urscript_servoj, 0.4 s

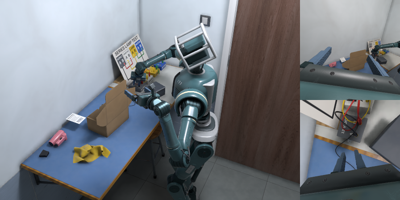R joints 71 69 -85 108 55 -84 125, 460 -412 112, 23 -35 -91, -97 -17 -18, 28. L joints 14 64 53 120 -59 76 -22, 329 337 550, 68 -73 -7, -72 -65 -25, 110. Torso joints 443. Base. Camera 96 1679 1460, 10 -81 -58, -99 -12 0
servoj([1.2395, 1.2050, -1.4822, 1.8870, 0.9560, -1.4663, 2.1864]) # right
rq_move(191) # right
servoj([0.2387, 1.1162, 0.9272, 2.0970, -1.0292, 1.3190, -0.3788]) # left
rq_move(0) # left
set_torso([0.443])
set_base([0.000, 0.000, 0.0000])

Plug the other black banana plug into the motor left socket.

servoj([1.2358, 1.1266, -1.4065, 1.7514, 1.1121, -1.3617, 2.3290]) # right
set_base([0.000, 0.000, 0.0002])
